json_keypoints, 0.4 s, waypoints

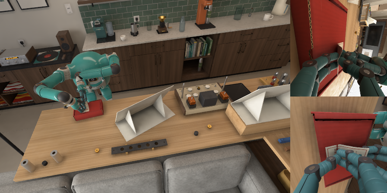R 551 -173 947, -28 30 -91, -94 12 33, 0, tips 0 -2 144, 12 4 146, -12 4 146. L 502 -156 961, 83 -17 -53, 52 -11 85, 0, tips 0 6 146, 12 -8 146, -12 -7 147. Base. Camera 1565 -83 1854, -67 29 -68, 45 89 -7
{"right": {"points": [584.6, -209.2, 1056.7, 560.6, -173.9, 944.0, 541.9, -171.5, 950.6], "thumb": [0.0, -2.1, 144.3], "index": [11.5, 4.0, 145.9], "middle": [-11.5, 4.3, 145.6]}, "left": {"points": [402.0, -135.5, 1024.5, 506.8, -156.8, 969.3, 496.5, -154.5, 952.3], "thumb": [0.0, 6.5, 145.7], "index": [11.5, -7.5, 146.3], "middle": [-11.5, -7.3, 147.1]}, "base": [0.0, 0.0, 0.000]}

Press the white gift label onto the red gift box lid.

{"right": {"points": [585.5, -209.7, 1049.8, 561.4, -174.7, 937.1, 542.6, -172.3, 943.6], "thumb": [0.0, 1.0, 143.0], "index": [11.5, -1.3, 144.7], "middle": [-11.5, 2.1, 144.5]}, "left": {"points": [402.3, -135.4, 1024.7, 507.1, -156.8, 969.4, 496.7, -154.5, 952.5], "thumb": [0.0, 2.2, 143.6], "index": [11.5, -4.9, 144.6], "middle": [-11.5, -3.8, 145.8]}}
